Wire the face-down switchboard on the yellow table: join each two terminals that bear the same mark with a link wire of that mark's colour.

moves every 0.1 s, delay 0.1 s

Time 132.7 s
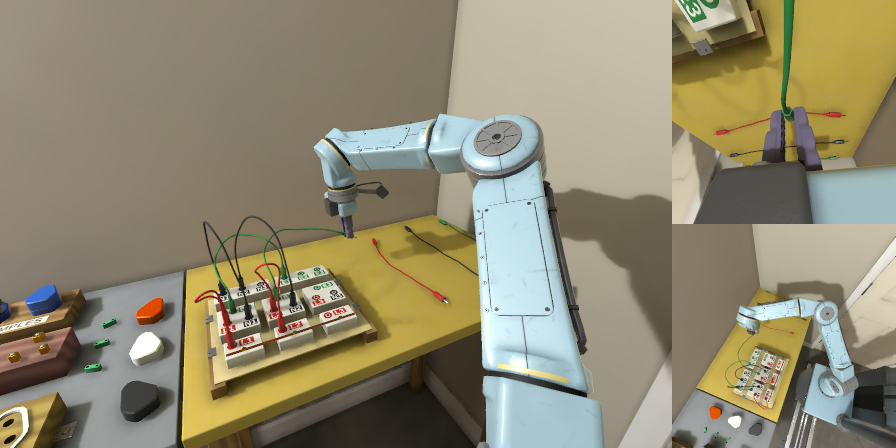C524 R505582417504600502463500593010e563529360

R493488495494502518500
R492488494494503519500
R490488493494503519500
R488490492494503518500
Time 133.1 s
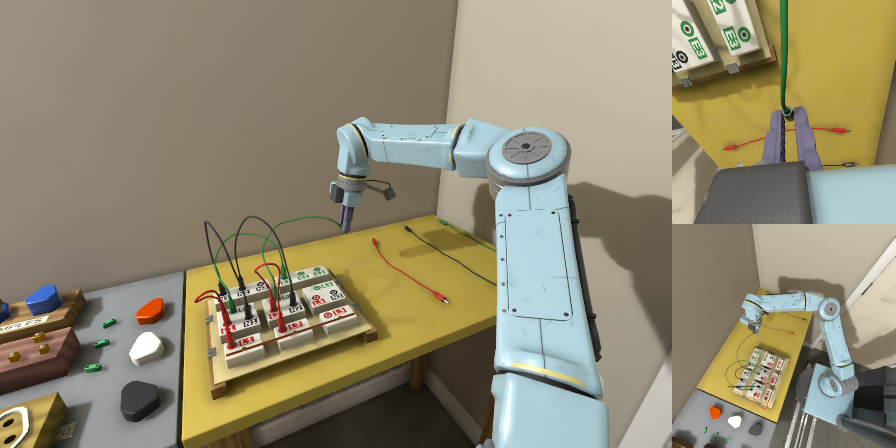C524 R502577415477597492467500594010e571534360

R487491490494504519500e523520503
R486493489495505519500e524523503
R484496488496505518500e523523502
R481497486496506518500
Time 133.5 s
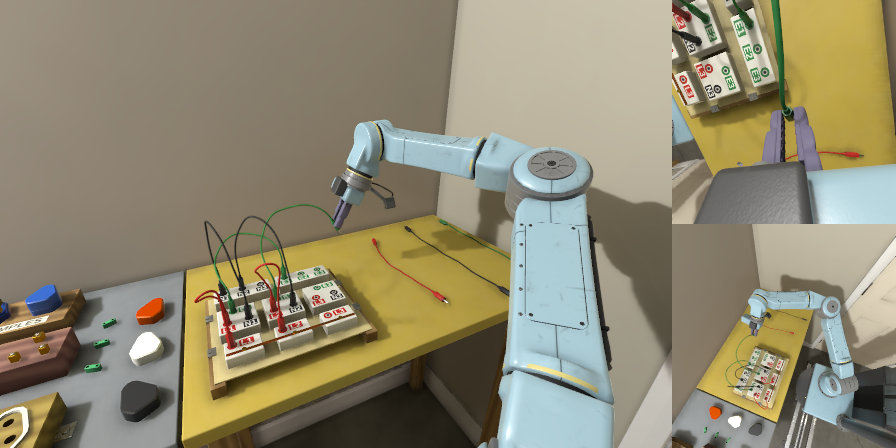C524 R496574410450586486473500596010e581543362

R479498485496507518500
R478500484497508517500
R476501482498510516500
R474503481499512515500
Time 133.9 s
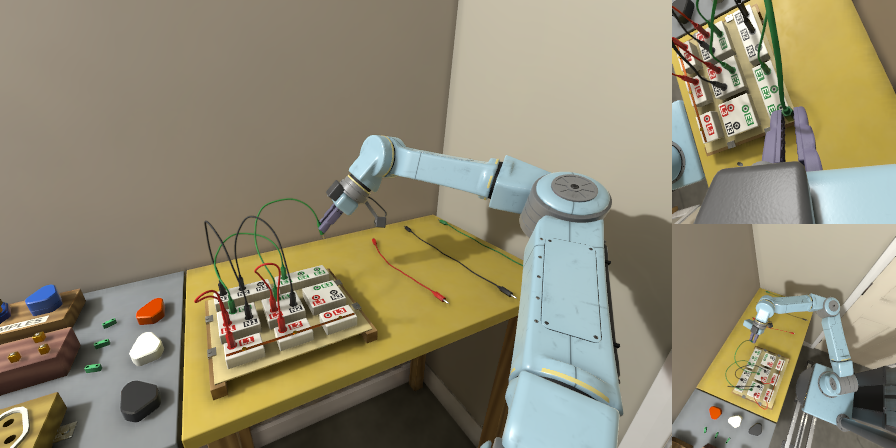C524 R487573403429569489484500599010e590552362

R476509482500513511500e512509496
R479514484500514508500
R488509491500509505500
R496503497
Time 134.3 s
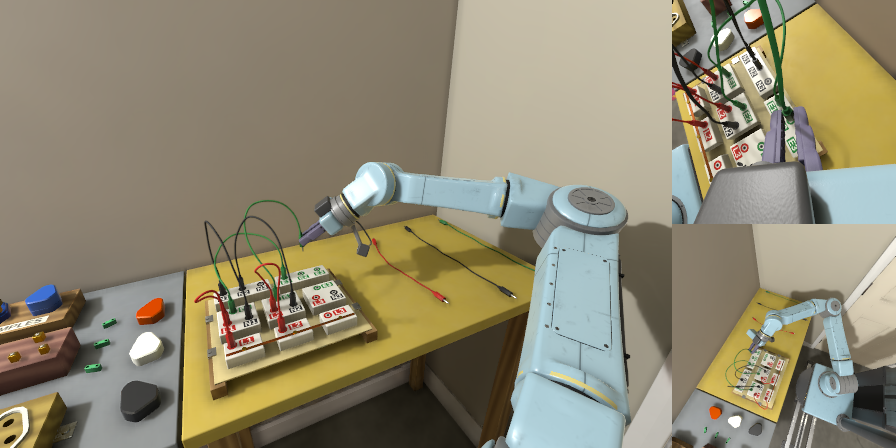C524 R477577395418557503503500600010e593553360

hold
hold
hold
R500506500
R500513500
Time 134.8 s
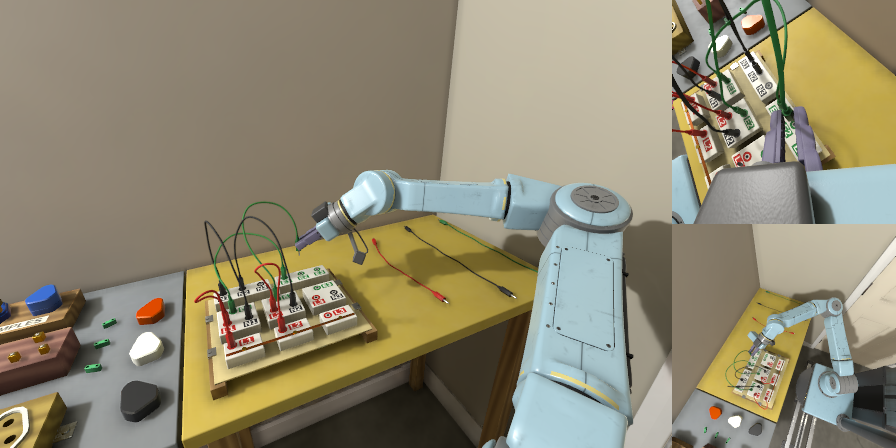C524 R477578395417556504504499600010e593553360

R500516500
R500515500
R500515500
R500515501
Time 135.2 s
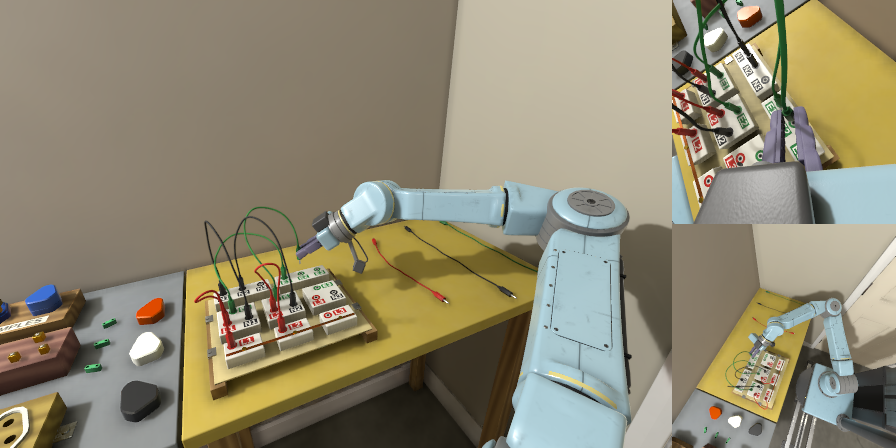C524 R477584395417556504504500600010e594556361

R500514500
R500513500499500500500
R500512500
R500511500
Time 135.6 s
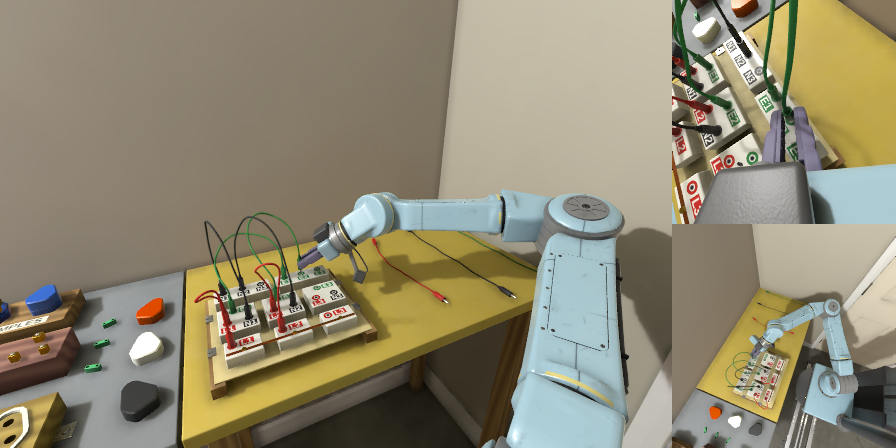C524 R477590395417556503504500600010e594558362

R500512500500500499500
R500513500
R499513501
hold
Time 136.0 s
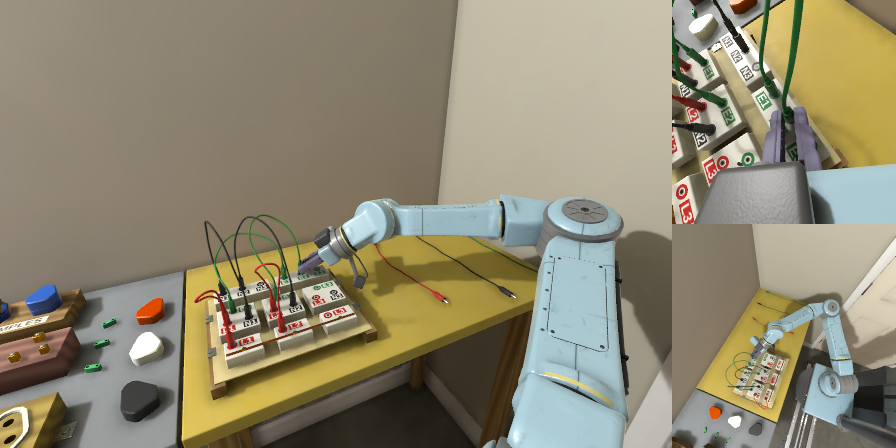C524 R477592395417555504504499600010e595560362

R500504501
R500499500
R499498500
hold
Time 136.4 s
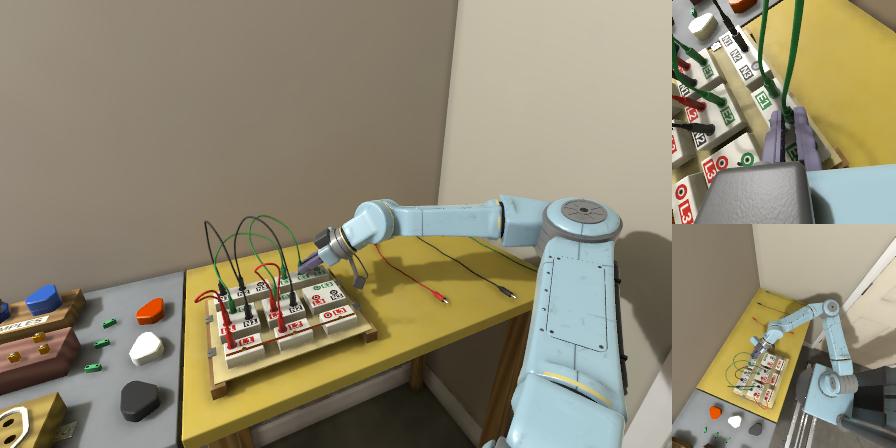C524 R477592395417556503504500600010e594559362

hold
R500500499
R500502498500500501511
hold
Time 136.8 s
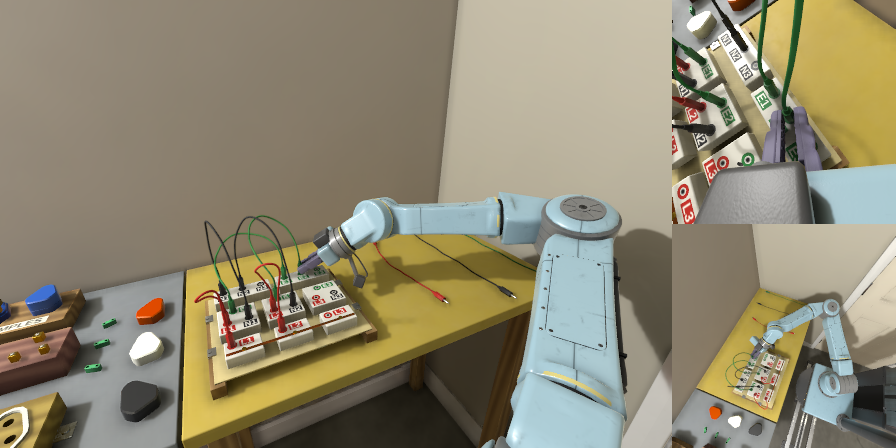C524 R477592395418557504504500600010e594558362

hold
hold
R502499500500500499500
R507492498500502496500
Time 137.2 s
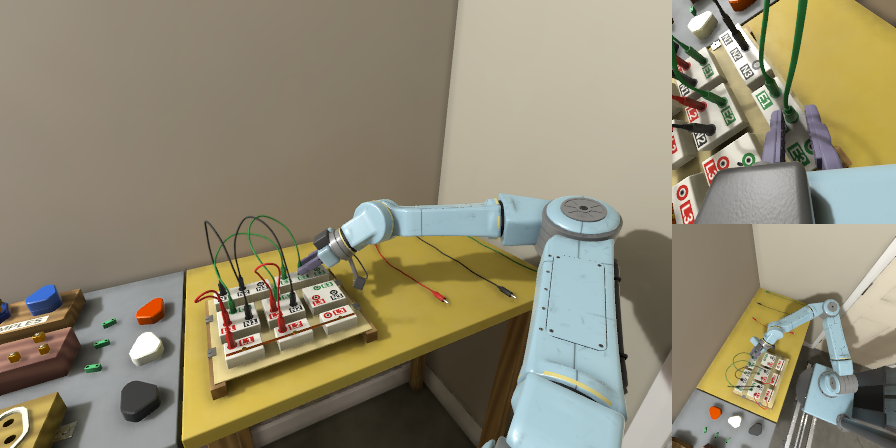C524 R477593395418556503504500600021e594558362

R513485495499505492500
R517483495498507487500
R518486497498508485505e492456478
R519490498497508484500
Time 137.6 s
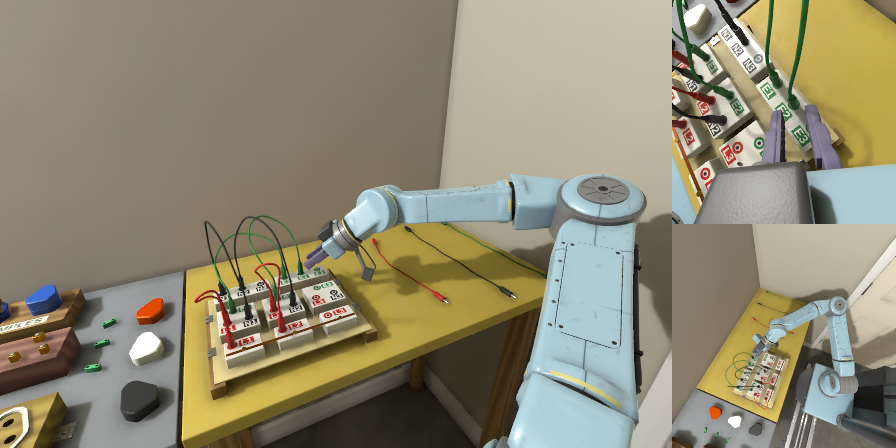C524 R483587393427568509512500599021e593541353

R521494497496509484500
R522496496496509484500
R522498496496509484500
R521499496495509484500
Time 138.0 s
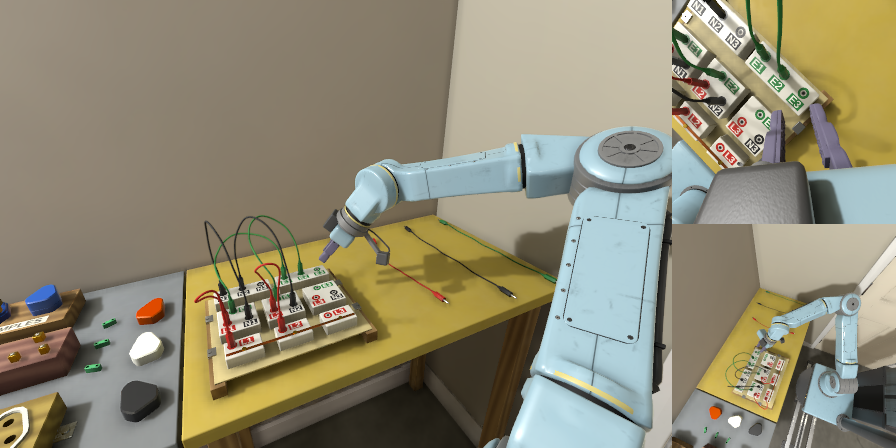C524 R493584392447584514526500597026e588525343

R522500496494509485500
R523500496494509485500
R522501496493508485500
R521502496493508485500
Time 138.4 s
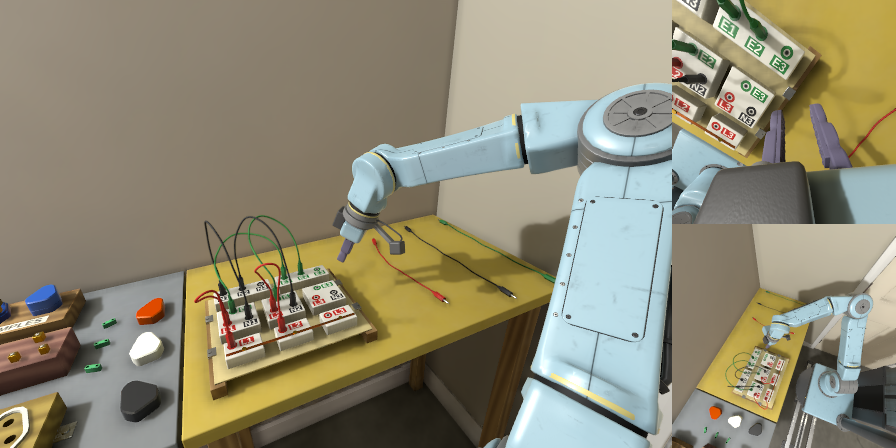C524 R503584391470595513539500592026e580515337

R522502496492509485500
R521501495492509485500e483491498
R522502496491509486500e484494500
R522502496491508487500e484495502
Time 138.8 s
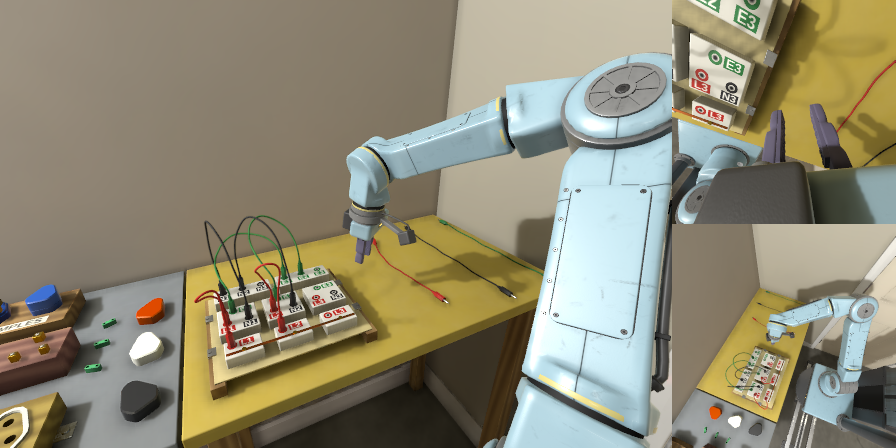C524 R512585389493600504551500586026e573511335

R522501496490508486500
R521501496490509487500
R521502496489509487500
R522502496489509487500
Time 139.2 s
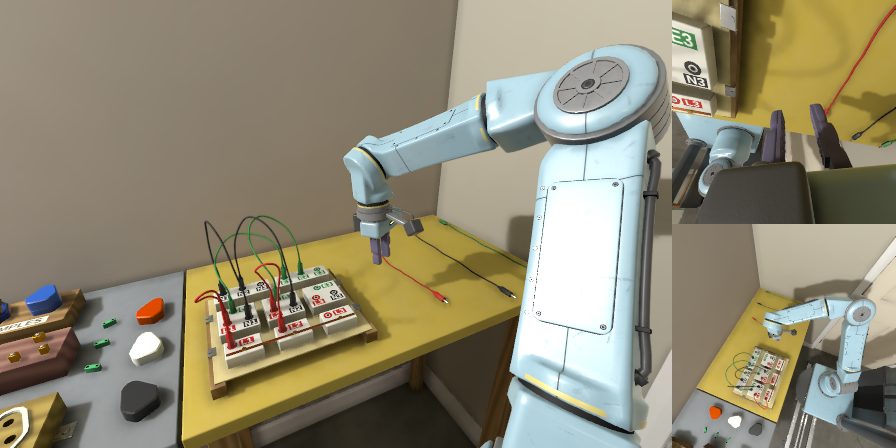C524 R522585388513599489563500578026e566509336

R521503496489509488500
R521503496488508489500
R521504496487508489500
R520506496487509489500
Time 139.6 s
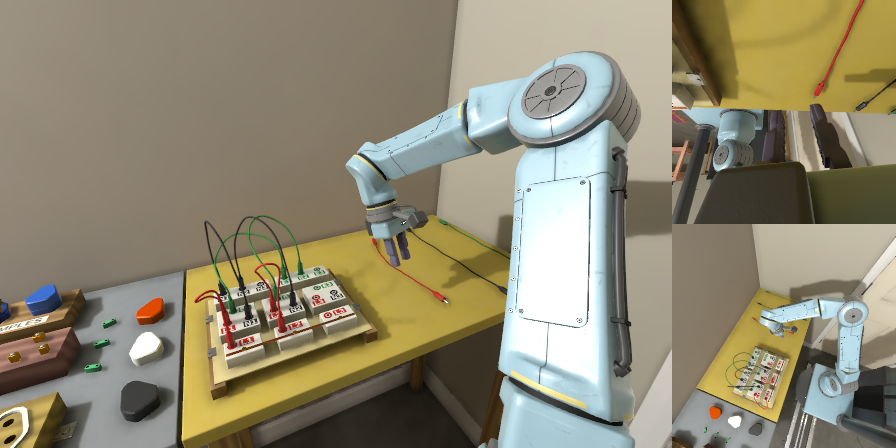C524 R532586386528591470573500569026e562511341

R520507496487509490500e498513518
R519509497487508490500
R519510497487508491500
R517512497486509491500
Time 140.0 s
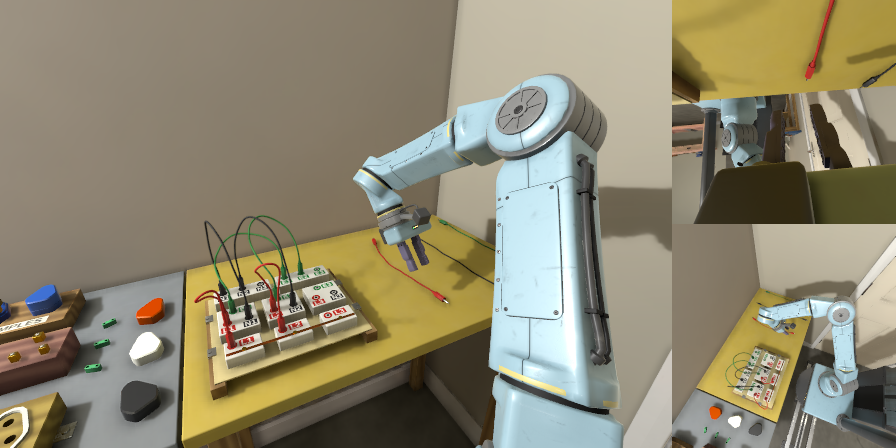C524 R540590385536578449581500558026e561517349

R516515497486509492500
R513516498486508492500
R512516498486508493500
R506511499491505496500
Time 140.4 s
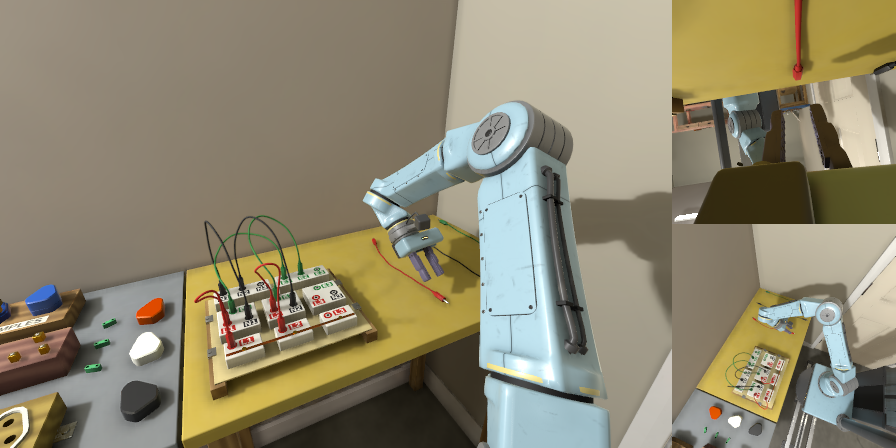C524 R547596384537560429589500546026e558526358

hold
hold
hold
R505509498500499500494e508505502
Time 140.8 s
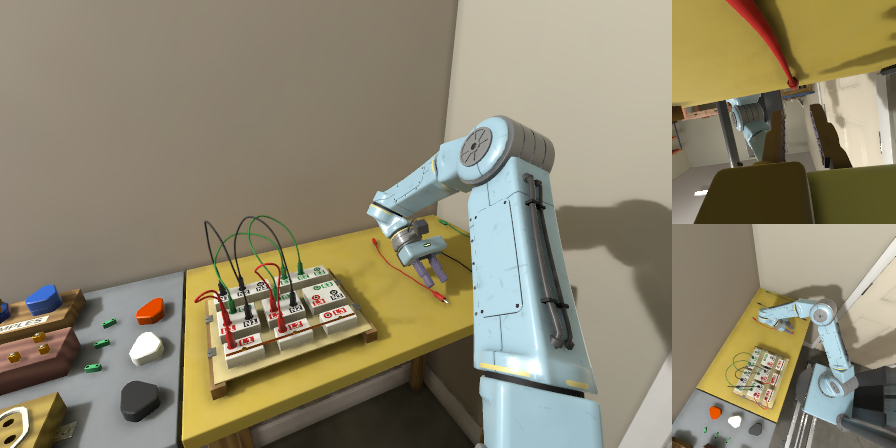C524 R548598384536556425590500544026e558527359

R508518497500498500500e512509504
R506518498
R502513499
R501507500
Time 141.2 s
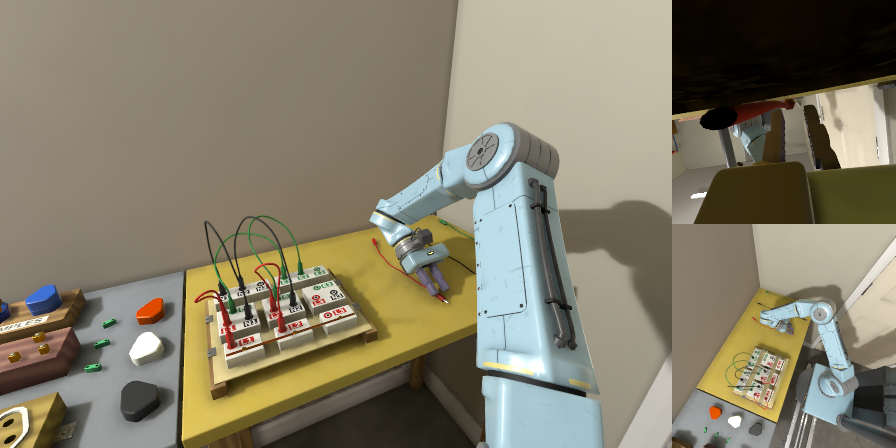C524 R550604383538556426589500545020e562530361

hold
hold
R500501500500499500490
R500501500500499500490
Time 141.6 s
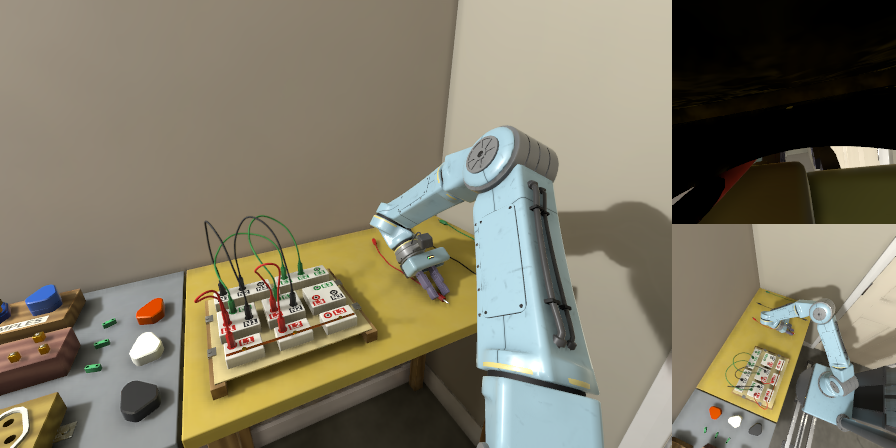C524 R550605383538556426589500545020e562531361

R500501500500500501482
hold
hold
hold
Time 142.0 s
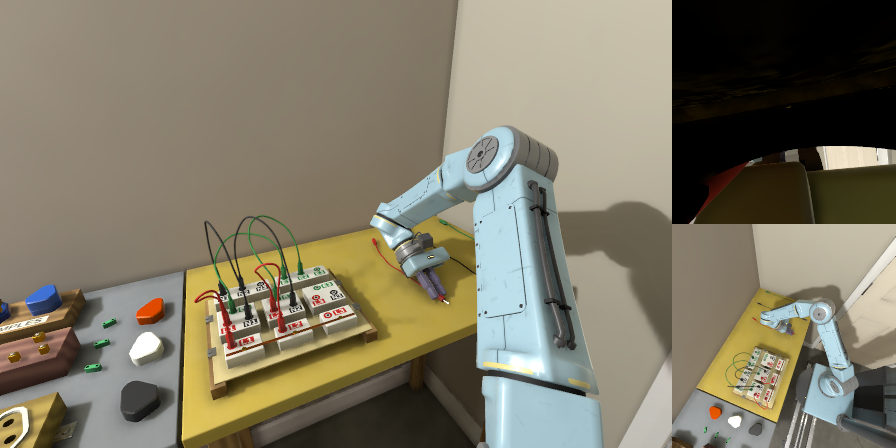C524 R551605383538556426589500546010e562531361

hold
hold
R497489499505498503500
R494476499510496505500
R492471498514495506500e505472472
